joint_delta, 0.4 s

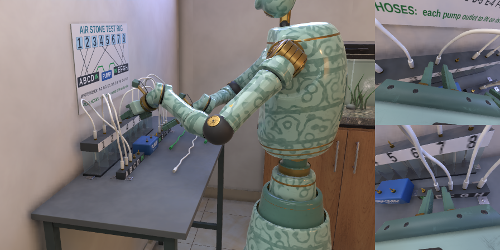R joints 53 23 -79 103 15 -84 101, 557 -38 857, 85 13 -51, 15 -99 0, 22. L joints 48 36 -42 100 45 -59 40, 650 170 955, 80 -32 -50, -38 -93 -1, 22. Torso joints 309. Base. Camera 117 1405 1304, 22 -93 -28, -97 -23 0

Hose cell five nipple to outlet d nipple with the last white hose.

R497525512587594421445500 L483640525695631374556500 B500500500
